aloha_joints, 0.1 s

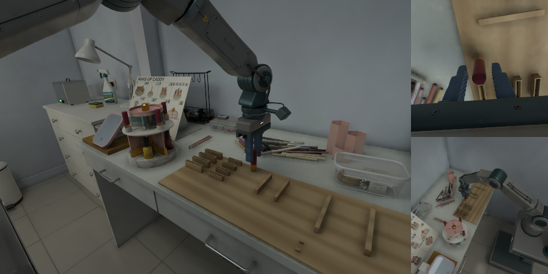R joints 4 59 -15 73 17 49 -107, 679 -137 63, 1 -1 -100, -99 11 -1, 34. Torso joints 513. Base. Camera 177 -368 349, 72 59 -37, 61 -79 -7
[0.067, 1.037, -0.262, 1.272, 0.294, 0.857, -1.860, 0.31, 0.513, 0.000, 0.000, 0.000]

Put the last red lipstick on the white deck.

[0.067, 1.037, -0.262, 1.272, 0.294, 0.857, -1.859, 0.00, 0.513, 0.000, 0.000, 0.000]
